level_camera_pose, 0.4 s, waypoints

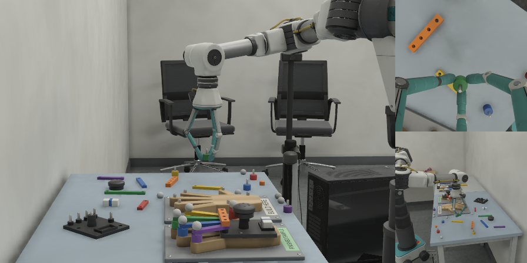R 29 371 1822, 0 100 0, 100 0 7, 17, tips 0 -16 199, 12 8 199, -11 7 199. Base. Camera 458, 0 16 99, 100 0 0
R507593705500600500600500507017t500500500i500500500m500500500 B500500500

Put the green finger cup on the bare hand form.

R498593677500600500600500507002t500504499i495496498m504496499
